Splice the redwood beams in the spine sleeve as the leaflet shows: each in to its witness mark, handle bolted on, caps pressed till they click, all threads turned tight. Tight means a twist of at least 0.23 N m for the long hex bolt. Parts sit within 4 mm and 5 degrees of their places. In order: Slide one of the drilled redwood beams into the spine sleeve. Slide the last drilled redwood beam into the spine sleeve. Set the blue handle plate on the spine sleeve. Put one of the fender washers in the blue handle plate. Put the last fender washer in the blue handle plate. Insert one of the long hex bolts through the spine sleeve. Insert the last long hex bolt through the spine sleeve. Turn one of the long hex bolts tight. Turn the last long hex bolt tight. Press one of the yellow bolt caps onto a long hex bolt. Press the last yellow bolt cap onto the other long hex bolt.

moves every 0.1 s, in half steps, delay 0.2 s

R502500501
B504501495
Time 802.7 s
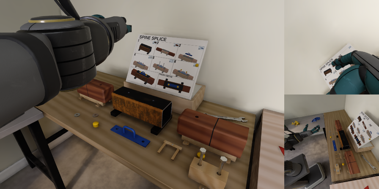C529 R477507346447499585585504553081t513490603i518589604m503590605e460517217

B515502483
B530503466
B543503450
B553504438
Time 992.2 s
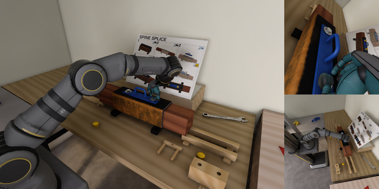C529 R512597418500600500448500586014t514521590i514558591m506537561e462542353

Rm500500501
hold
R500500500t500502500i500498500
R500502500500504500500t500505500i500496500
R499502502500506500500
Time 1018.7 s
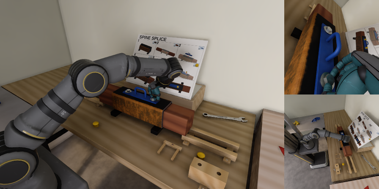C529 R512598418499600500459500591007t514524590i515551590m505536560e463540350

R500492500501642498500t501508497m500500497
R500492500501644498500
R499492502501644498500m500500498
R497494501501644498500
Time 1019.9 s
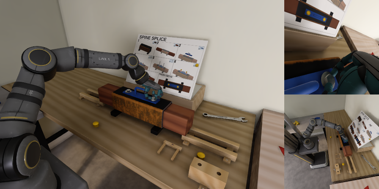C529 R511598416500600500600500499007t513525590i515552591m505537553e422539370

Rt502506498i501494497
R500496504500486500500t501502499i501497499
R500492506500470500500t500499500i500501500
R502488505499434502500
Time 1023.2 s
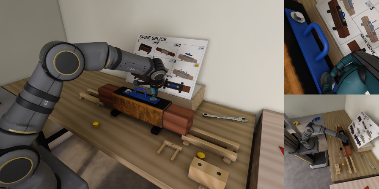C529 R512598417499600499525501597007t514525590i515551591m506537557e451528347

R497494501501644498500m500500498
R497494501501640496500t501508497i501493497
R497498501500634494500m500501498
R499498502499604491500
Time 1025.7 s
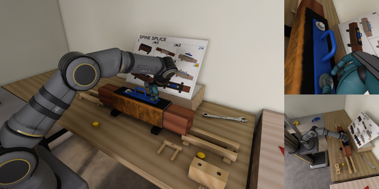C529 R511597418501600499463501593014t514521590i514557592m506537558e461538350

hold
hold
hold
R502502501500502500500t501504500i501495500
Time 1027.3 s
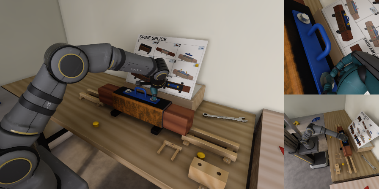C529 R512598417499600499515502599006t513525591i515551591m506536557e453529347

R500496500501632496500
R498500499501622496500
R497500503502598494500
R495500507502562494500m500501499
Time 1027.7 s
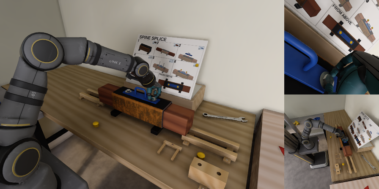C529 R512598416498600499580502560006t511525591i515551591m506536554e436525353

hold
hold
Rt507507497
hold
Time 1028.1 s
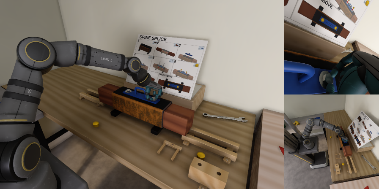C529 R512598416500600501596500529005t510526590i515550591m506537553e426530362

R498498510498498499500t506505498i501496499
R498496510498484499500t502502499i500499499
R498492512497464501500t500499500i500501500
R500492513499426502500t500498500
R500492511499394502500t501497500i500502500
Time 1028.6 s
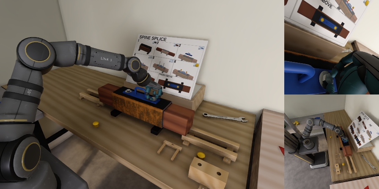C529 R512598416500600500595500530005t509526590i515550591m506537553e426530362

R502496505500376500500t501497500i500502500
R501498503503372497500t500496501i499504500e598494436
R501498503505398498500t500496500
R501498503507434498500t501499500i499503500m500499502
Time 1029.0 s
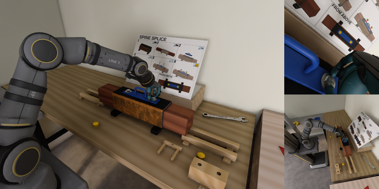C529 R512598417498600498571503571009t509523590i515552591m506537553e438525352

Rt503500499i500502500m500500505
Rt504501500m500499506
Rt504501500m500499506
Rm500500505
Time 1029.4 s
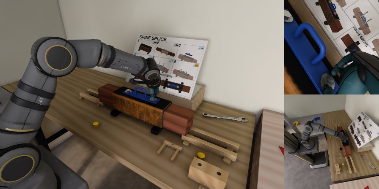C529 R512598418500600500533500595014t510520590i514556591m506537555e447525347

Rt502503500i500497500
R503498499498498499500t501505500i500496500
R503498499498494499500i500496501
R503500499t500499500i500496501
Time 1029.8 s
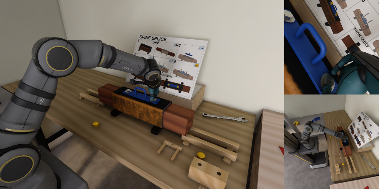C529 R512598418500600501531499595013t514521590i515556591m506536561e448526347

Ri500495500
Ri501495500
Ri501495500
Rt500501499i500499499
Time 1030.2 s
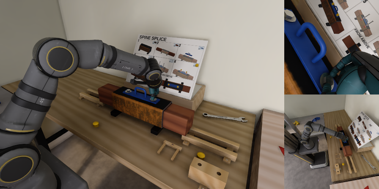C529 R512598417500600500529500596009t514522591i515551592m506537562e448526347

Rt501509497i501493495m500500499
Rt502515494i503488491m500500497
R501498498500504500500t502518492i504484489
R501498498500514500500m500500497
R503500499500528500500t502518491i504482488m500500497
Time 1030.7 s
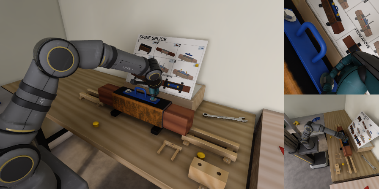C529 R512598417500600500529500596007t514524590i515549592m506537560e448526347

R503500499500538500500
R503500499500542500500m500500497
R503500499500542500500
R503500499500538500500
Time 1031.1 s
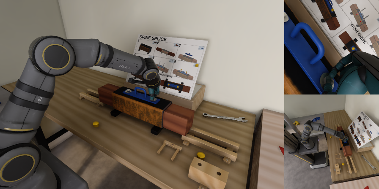C529 R512598417500600500542500591006t513525591i516549592m506537557e446525347

R503500499502526501500m500500498
hold
hold
Rt505518490m500501499
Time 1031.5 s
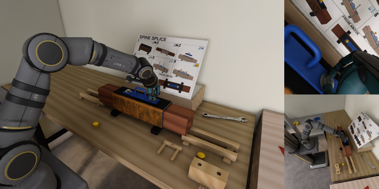C529 R512598417500600500558500581006t512525591i516549592m506537554e441524349

hold
hold
R503502499500512500500
R503502499498526499500
R503502497498540499500
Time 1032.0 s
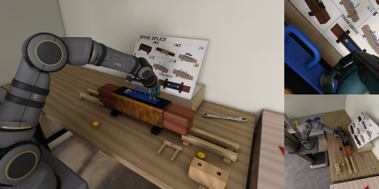C529 R512598417500600500559500580006t512525591i516549592m506538553e441524349

R503502497500546500500
R503500497500540500500
R503500497500526500500
R503502497500514500500t508518489i503482488
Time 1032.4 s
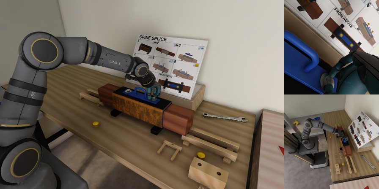C529 R512598417500600500574500567007t511525591i516550593m506538553e437524352

hold
hold
hold
R503502497500504500500
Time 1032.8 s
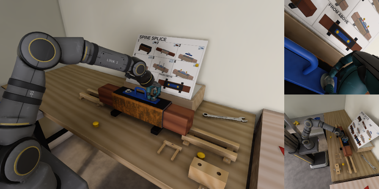C529 R512598417500600500579500561006t510525591i516550593m506538553e434525354

R503502497500512500500
R503502497500520500500
R503502497500526500500
R503502497500526500500
R503502497500520500500
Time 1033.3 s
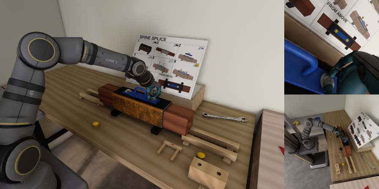C529 R512597417500600500582500557006t510525591i516550593m506538553e433525355

Rt510518489
hold
hold
hold
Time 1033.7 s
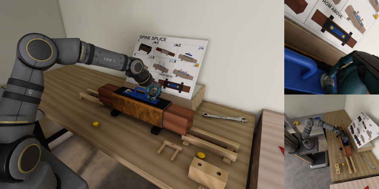C529 R512597417500600500588500548006t509525591i516550593m506538553e430526357

R503502497500506500500
R503502497499518502500t511519488
R503502497499528502500
R503502497498526499500
R503502497498518499500
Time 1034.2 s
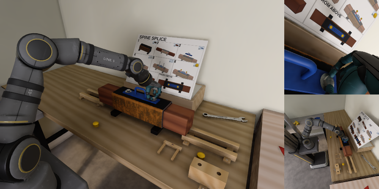C529 R512597417500600500589500546007t509525591i516550593m506538553e430527358

hold
hold
R498502506
R502500501
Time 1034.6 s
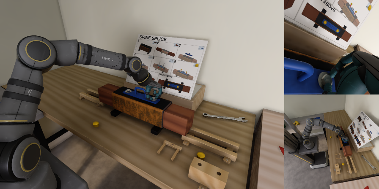C529 R512597416500600500593500535007t513524592i516549593m506538553e428529361

hold
hold
Rt505519488i503485490
hold
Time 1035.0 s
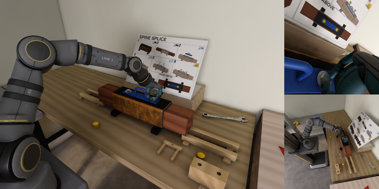C529 R513597415500600499594500535006t516525592i515548592m506538553e428529360

Rt504517490i503488492
Rt502507496i501495497
Rt500499500i500501500
Rt500498500
Rt500497500i500502500
Ri500503500
Rt500495500i499505500
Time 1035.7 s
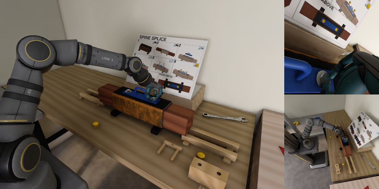C529 R513597415500600500594500535007t516524592i515548592m506538553e427529360

Rt499494500i499510499m500499504
Rt498495500i499508500m500500505
R500500500t498500499i499504500m500500505
Rt499504499i500501500m499500505
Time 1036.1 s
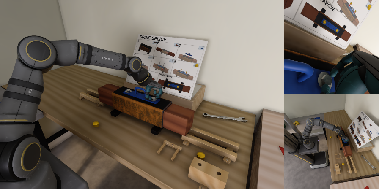C529 R512597416500600499594500535014t516519592i515553592m506537554e428529361

Rm499499504
Rm500499503
Rm500500502
hold
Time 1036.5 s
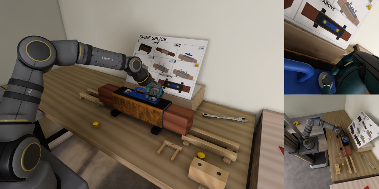C529 R512597416500600499594500535015t514520591i514558592m505537560e427529361

hold
R500500500500494500500
R499498504500480500500
R498498506501456503500
R498502506501424503500
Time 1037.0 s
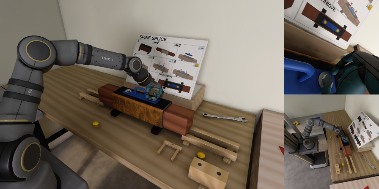C529 R512598416500600499593500536014t514521591i514558592m505537562e428529361

R499502502502414501500
R502498501503432499500
hold
hold
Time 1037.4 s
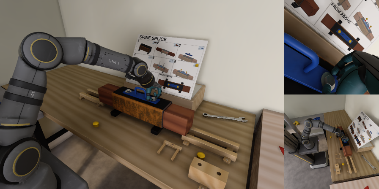C529 R512598417499600499574501568014t514521591i514558592m505537562e436525353

hold
hold
R500500500t500501500i500498500
Rt500504500i500495500
